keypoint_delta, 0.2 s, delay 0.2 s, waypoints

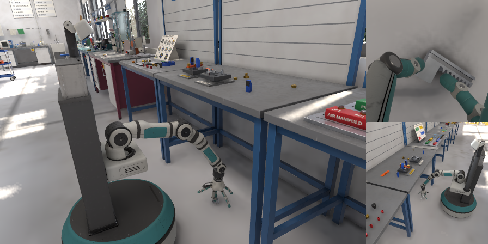R 163 1106 1405, -9 100 2, 57 3 82, 92, tips 0 -18 146, 119 -39 123, 15 21 147, -69 95 129, -112 -37 129. Base. Camera 1150, -2 35 93, 100 6 0

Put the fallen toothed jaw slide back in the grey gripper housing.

R527497494473493503475500514t500492500i497501503m500500500r500500500l500500500 B500500500
